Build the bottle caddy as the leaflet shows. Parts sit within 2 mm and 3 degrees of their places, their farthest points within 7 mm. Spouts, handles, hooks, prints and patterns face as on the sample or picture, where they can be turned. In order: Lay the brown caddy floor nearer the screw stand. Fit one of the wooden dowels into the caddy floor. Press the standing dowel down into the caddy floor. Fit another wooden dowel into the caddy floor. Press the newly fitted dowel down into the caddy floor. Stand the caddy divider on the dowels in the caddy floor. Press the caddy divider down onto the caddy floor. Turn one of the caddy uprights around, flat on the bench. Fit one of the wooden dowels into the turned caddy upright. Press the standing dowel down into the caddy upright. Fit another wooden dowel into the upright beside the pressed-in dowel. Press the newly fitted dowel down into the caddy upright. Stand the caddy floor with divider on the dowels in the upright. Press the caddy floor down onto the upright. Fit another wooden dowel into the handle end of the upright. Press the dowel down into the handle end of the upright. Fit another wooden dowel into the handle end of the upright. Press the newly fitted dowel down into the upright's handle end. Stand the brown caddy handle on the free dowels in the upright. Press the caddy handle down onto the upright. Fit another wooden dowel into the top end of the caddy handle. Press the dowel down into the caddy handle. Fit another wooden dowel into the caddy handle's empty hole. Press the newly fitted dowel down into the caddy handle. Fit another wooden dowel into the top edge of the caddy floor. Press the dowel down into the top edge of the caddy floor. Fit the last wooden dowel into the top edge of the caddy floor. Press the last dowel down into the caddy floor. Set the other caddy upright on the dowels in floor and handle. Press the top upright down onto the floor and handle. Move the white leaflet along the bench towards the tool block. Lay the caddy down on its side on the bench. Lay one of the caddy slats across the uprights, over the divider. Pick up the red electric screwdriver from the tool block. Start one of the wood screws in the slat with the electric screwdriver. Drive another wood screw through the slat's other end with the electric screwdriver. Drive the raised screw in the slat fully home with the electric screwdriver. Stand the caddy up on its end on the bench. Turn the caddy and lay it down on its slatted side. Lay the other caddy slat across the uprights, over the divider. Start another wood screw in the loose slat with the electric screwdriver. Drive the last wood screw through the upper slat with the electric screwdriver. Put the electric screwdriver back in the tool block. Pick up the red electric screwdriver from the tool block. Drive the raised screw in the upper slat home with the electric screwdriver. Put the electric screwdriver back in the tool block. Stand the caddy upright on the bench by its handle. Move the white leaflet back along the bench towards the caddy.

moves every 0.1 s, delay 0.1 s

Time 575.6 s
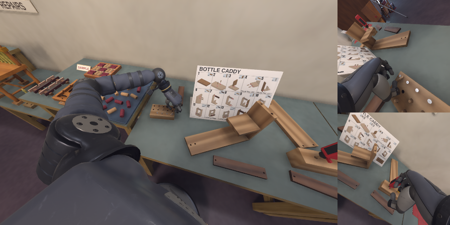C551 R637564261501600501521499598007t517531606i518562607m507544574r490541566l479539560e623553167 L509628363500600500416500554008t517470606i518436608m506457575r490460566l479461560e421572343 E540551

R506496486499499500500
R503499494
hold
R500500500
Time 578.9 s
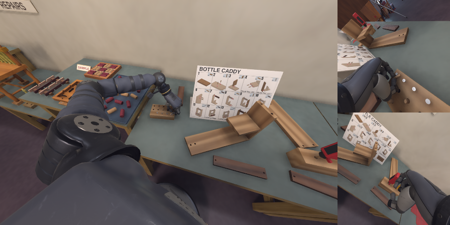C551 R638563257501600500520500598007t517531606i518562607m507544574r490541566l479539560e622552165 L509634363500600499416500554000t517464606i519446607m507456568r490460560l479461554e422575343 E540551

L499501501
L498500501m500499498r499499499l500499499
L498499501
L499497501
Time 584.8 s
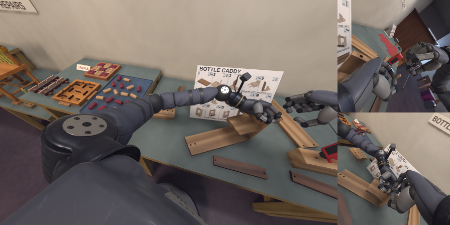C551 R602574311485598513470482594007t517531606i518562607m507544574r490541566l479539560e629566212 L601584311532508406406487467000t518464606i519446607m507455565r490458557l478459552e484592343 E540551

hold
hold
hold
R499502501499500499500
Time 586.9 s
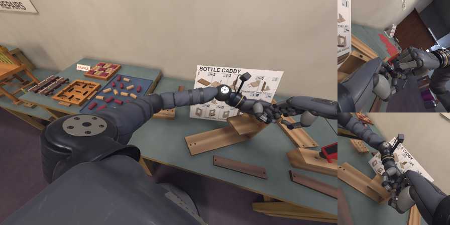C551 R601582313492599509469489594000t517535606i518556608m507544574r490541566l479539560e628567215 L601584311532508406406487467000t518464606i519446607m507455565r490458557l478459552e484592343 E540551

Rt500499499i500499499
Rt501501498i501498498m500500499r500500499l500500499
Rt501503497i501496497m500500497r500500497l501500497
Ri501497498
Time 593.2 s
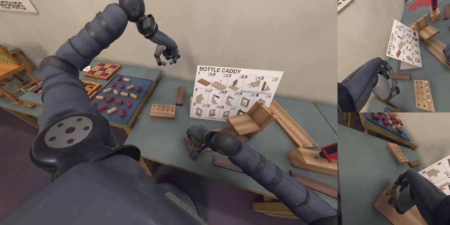C551 R531630314499600504455496589000t518536606i519554608m507545562r490542556l478541551e604598241 L501562373500600500407500463006t517468606i518437607m507456574r490460566l478461559e412550341 E540551

R500506498
R500506499
R500506499
R500505500
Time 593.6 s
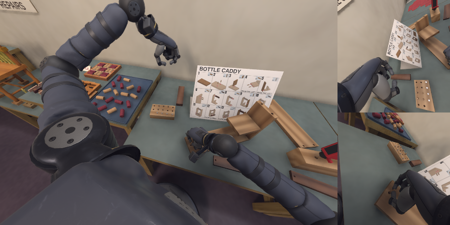C551 R531633314499600504455496589000t518536606i519554608m507545562r490542556l478541551e604599240 L501562373500600500407500463006t517468606i518437607m507456574r490460566l478461559e412550341 E540551

R500504500
hold
hold
Rt501503499i501495497l500501500
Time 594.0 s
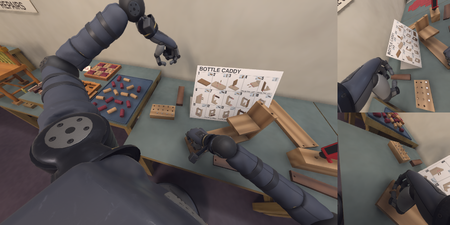C551 R531634314499600504455496589000t517535606i519555608m507545562r490543556l478542551e604599240 L501562373500600500407500464006t517468606i518437607m507456574r490460566l478461559e412550341 E540551

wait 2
Rt500502500i500498499
Rt499500500i500500501l500499500
Rt500498500i500502500
Rt500497500i500503500
Rt500496500i499504499
Rt500496501i499506500m500499503r500499502l501500501
Rt500499500i499505500m500499506r500497503l501498503
Rr500498506l501498505
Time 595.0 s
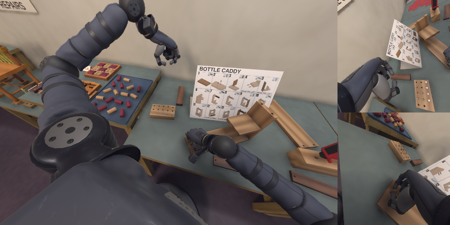C551 R531635314499600504455496589007t517530606i518560607m507544564r490542557l478541552e604599240 L501562373500600500407500463006t517468606i518437607m507456574r490460566l478461559e412550341 E540551

R500498500t500501500m500500506r500499504l500499503
R500493500i500501500m500500506r500500503l500500502
R500489501r500500502l500500502e502492506
R499486502499500500500r500500502
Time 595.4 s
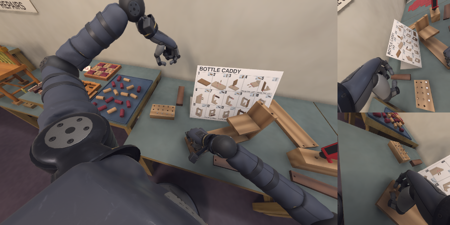C551 R531633314499600504455496589007t517531606i518563608m507544572r490540562l478539556e604598241 L501562373500600500407500463006t517468606i518437607m507456574r490460566l478461559e412550341 E540551

R497488505498500500500m499500501r500500502 L500500500
R495493508497501499500r500500502l501500502
R496499508m500500501r500500502
R498505504r500500502
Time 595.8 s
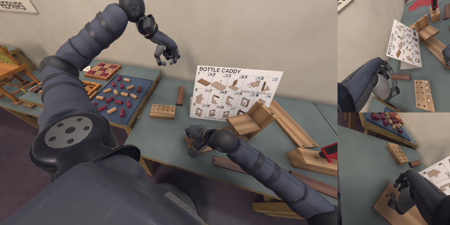C551 R529629316500600501455499590007t517531606i518563608m506544574r490540565l479539558e603596246 L501563373500600500407500463006t517468606i518437607m507456574r490460566l478461559e412550341 E540551

R500509501l500500501
R500511499
R500511499
R500513500499500500500
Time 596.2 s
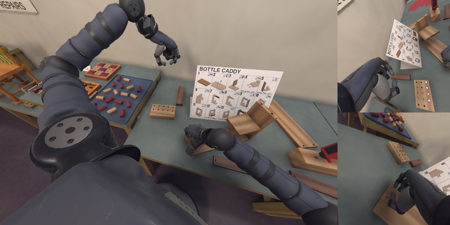C551 R529632317500600501456499590007t517532605i518563608m507544574r490540566l479539559e602597245 L501562373500600500407500463006t517468606i518437607m507456574r490460566l478461559e412550341 E540551

R500514500
R500514500t501499502
R500513500t501498503
Rt501497505
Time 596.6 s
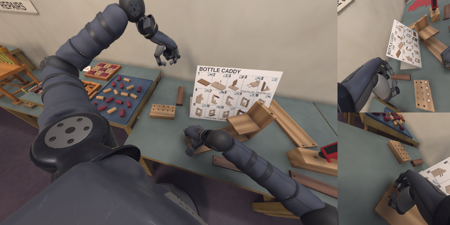C550 R529634317500600500456500590005t517534602i518563608m507544574r490540566l479539559e602598245 L501562374500600500407500463006t517468606i518437607m507456574r490460566l478461559e412550341 E540551

R500512501t501496506
Rt502495507
Rt502495508
Rt502494508
Rt502494508
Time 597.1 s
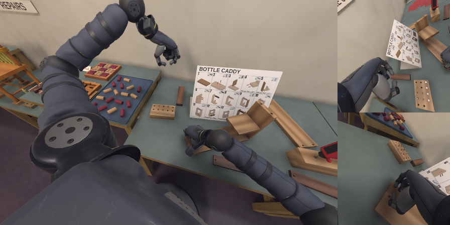C550 R529634318500600500455500590005t517533603i518563608m507544574r490540566l479539559e602598246 L501562374500600500407500463006t517468606i518437607m507456574r490460566l478461559e412550341 E540551

R501512500t502493508 L500503503500499500500
R501510499t502493508 L501508502500498500500
R501504499t502493508 L501518502500495500500
R501496498t502492508 L501529503500491500500
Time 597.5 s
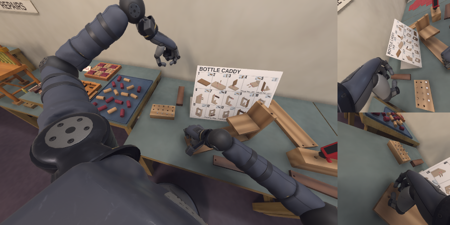C551 R529633318500600500456500590006t518533605i518563608m507544574r490540566l479539559e602597245 L501565373500600500408500461006t517468606i518437607m507456574r490460566l478461559e411550340 E540551

R504487496500501500500 L500538502499488500500
R510477494501503500500 L500545501500486500500
R518470490501505500500t499501497 L500549500500485500500
R527470485500506500500t498505494 L500551500500484500500
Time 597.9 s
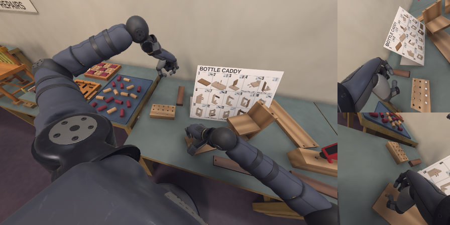C551 R532626315500600500458500591013t519525613i518563608m507544574r490540566l479539559e605594244 L501582374500600500416500445006t517468606i518437607m507456574r490460566l478461559e406551336 E540551

R535473481500507500500 L500551501500484500500
R540475478500507500500t499503497e528482471 L501551501501484500500
R542478476499506500500 L501551501501484500500
R543479476499506500500 L501550501500485500500
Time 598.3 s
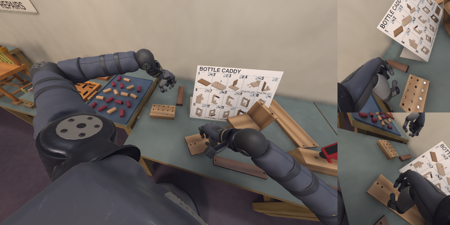C551 R547615307500600500468500595008t517531607i518563608m507544574r490540566l479539559e617587232 L501604375500600500432499427006t517468606i518437607m507456574r490460566l478461559e407554336 E540551

R543479477500506500500 L500547501500486500500
R543478477500506500500 L500542501501487500500
R543478477499507500500 L500533500501489500500
R542477477499507500500 L500521500500493500500e507505505
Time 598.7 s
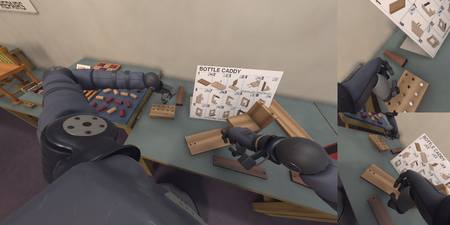C551 R566605297500600500476499597008t517531606i518563608m507544574r490540566l479539559e625579214 L501623375500600500447500415006t517468606i518437607m507456574r490460566l478461559e410560339 E540551

R541476477500507500500 L500511500500496500500
R542476478500507500500 L500503501
R542476478499507500500
R541475477499507500500
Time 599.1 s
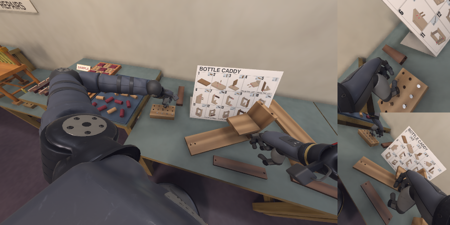C551 R584595287500600500487500599008t517531606i518563608m507544574r490540566l479539559e628570196 L501627375500600500452500412006t517468606i518437607m507456574r490460566l478461559e411560340 E540551

R541475477500507500500
R542476478500507500500
R542476478500507500500
R541475478499507499500
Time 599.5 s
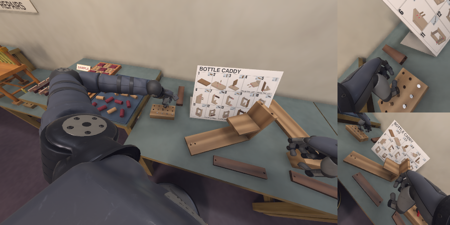C551 R602585278499600500497500600008t517531606i518563608m507544574r490540566l479539559e627562180 L501627375500600500452500412006t517468606i518437607m507456574r490460566l478461559e411560340 E540551

R541475477499507499500
R541476477500507500500
R542476477500507500500e492484477
R542475478500507500500
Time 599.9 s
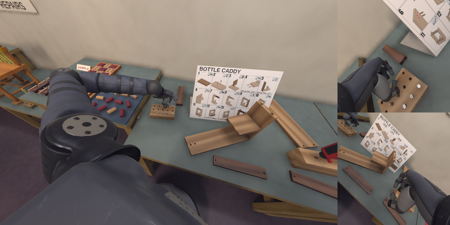C551 R619574268500600500508500600008t517531606i518563608m507544574r490540566l479539559e624556169 L501627375500600500452500412006t517468606i518437607m507456574r490460566l478461559e411560340 E540551

R539477479500507500500
R534480482499506500500 L500501500
R527484485499505500500
R517489491500503500500
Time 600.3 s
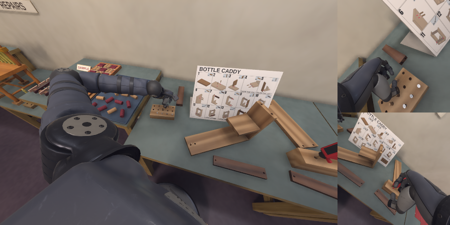C551 R635565259499600500517500598008t517531606i518563608m507544574r490540566l479539559e622553166 L501628375500600500452500412006t517468606i518437607m507456574r490460566l478461559e411560340 E540551

R509494495500502499500
hold
hold
hold
